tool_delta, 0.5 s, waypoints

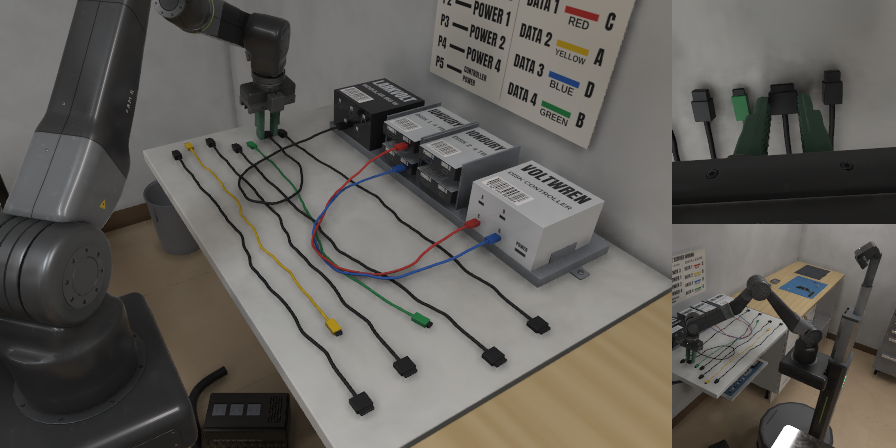R -151 548 1093, -10 98 14, 82 0 57, 23. Base. Camera 575, 0 59 80, 100 -1 0

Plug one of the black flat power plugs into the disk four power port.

R480478376492500541477 B500500500
